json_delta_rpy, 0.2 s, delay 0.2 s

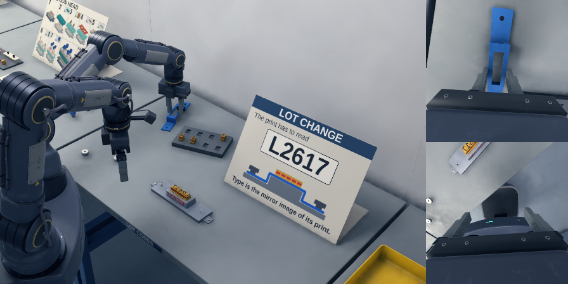R 309 13 229, 0 0 -100, 0 -100 0, 110. L 531 558 33, 0 0 -100, 85 -53 0, 36. Base. Camera 305 -1191 1150, 17 79 -58, 98 -21 0

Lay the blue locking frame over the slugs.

{"right": {"position": {"x": -2.6, "y": 0.0, "z": 0.2}}, "left": {"position": {"x": 0.2, "y": 0.0, "z": 6.2}, "grip": 0.00}}
